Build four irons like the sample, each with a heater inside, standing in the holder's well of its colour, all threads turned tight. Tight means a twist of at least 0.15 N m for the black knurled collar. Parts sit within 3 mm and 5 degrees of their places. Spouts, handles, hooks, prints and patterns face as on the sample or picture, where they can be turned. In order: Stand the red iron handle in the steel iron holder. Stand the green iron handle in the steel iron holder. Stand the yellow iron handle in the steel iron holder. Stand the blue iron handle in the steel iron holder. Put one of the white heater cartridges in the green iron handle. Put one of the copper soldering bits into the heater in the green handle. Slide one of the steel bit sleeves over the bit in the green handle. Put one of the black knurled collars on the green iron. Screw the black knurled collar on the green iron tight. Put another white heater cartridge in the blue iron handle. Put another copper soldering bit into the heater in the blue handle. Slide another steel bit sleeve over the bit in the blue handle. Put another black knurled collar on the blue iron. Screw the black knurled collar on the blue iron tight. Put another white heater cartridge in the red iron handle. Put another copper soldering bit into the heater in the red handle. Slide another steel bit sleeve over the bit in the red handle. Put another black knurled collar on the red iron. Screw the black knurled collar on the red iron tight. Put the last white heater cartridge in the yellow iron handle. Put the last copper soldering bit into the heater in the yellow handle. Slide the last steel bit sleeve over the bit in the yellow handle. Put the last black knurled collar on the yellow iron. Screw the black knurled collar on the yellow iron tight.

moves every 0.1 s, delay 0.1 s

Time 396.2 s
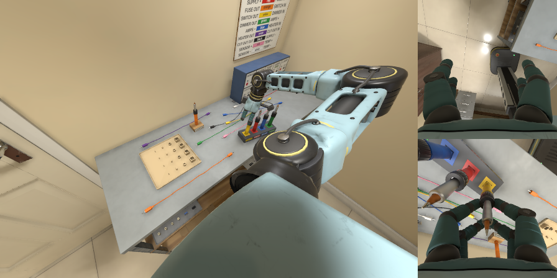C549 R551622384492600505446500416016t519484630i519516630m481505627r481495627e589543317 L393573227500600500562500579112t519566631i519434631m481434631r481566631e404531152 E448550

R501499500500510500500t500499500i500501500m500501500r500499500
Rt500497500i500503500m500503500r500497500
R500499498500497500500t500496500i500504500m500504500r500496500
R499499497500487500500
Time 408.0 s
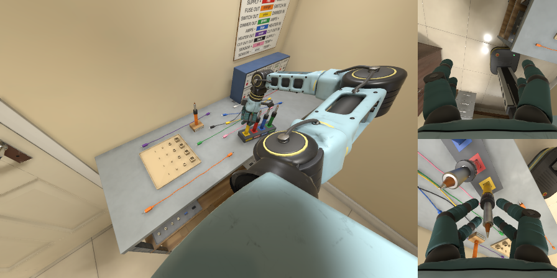C549 R550622381490600499511500401028t518478631i519522631m481520630r481480630e589543317 L393573227500600500562500579112t519566631i519434631m481434631r481566631e404531152 E448550

R505499491500435500500e500505501
R506499492500435500500e499503502
R507499493499436500500e498502503
R507499494499445500500e499503502
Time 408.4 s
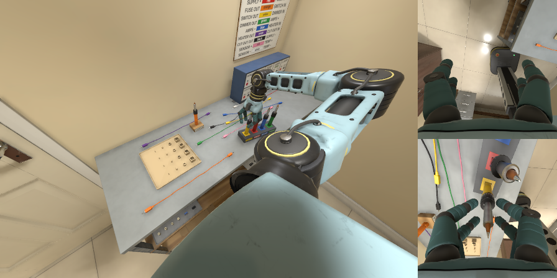C549 R552621378494600492580500440029t518477631i519522631m481522631r481478631e589544317 L393573227500600500562500579112t519566631i519434631m481434631r481566631e404531152 E448550

R506499496500457500500t500506500i500495500m500495500r500506500e499502502
R504499498500473500500t500504499i500497499m500497499r500504499
R503500498500486500500t500512496i500483494m500483494r500518494
Rt500504500i500496500m500496500r500505500
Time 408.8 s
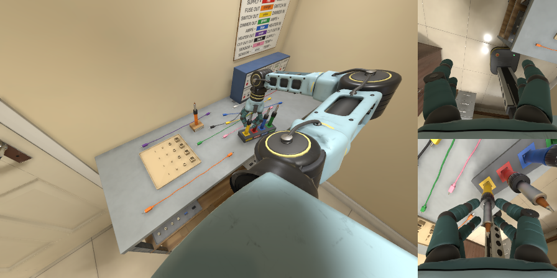C549 R554621377499599490599500486022t518481631i519519630m481518630r481482631e589545318 L393573227500600500562500579112t519566631i519434631m481434631r481566631e404531152 E448550

Rt500498501i500502501m500499502
R500499499i500503501m500502503r500499503
R500499499500502500500m500499501
R498499500500513500500t500509497i500486496m500489496r500511496
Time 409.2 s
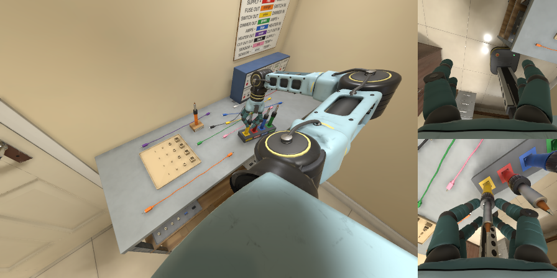C549 R554622377499599490599500488023t518481631i519520631m481514631r481487631e589545318 L393573227500600500562500579112t519566631i519434631m481434631r481566631e404531152 E448550

R496499500500526500500t500521491i500470486m500474485r500526484
R494499501500543500500t500529485i500460474m500465474r500536473
R493499503501556500500m500470478r500530477
R493499505501564500500i500460474e502499497
